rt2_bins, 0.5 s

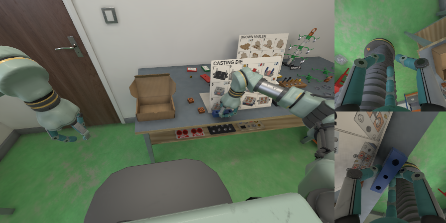R 500 -396 39, 0 0 -100, -100 6 0, 21, tips 0 -30 147, 8 10 142, -7 10 142. L 362 258 199, 0 0 -100, 100 0 0, 28, tips 0 22 147, 19 -11 147, -19 -11 146. Base. Head -8 48. Camera 104 -13 561, 66 -9 -75, -14 -99 0

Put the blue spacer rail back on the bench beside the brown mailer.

0 131 205 131 130 129 96 244 128 129 127 129 128 128 128 128 128 128 128 128 128 128 128 205 128 128 128 128 128 128 128 128 128 128 128 128 128 128
